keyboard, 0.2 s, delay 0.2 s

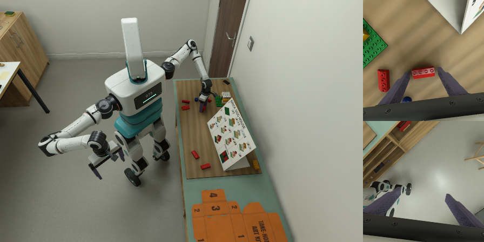R -328 1004 484, 0 100 0, -69 0 -72, 128. L 220 1302 1182, -1 100 0, -47 -1 -88, 81. Base. Camera 1336, 2 78 62, 100 -3 0

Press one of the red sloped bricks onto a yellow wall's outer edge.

L> f1 x29
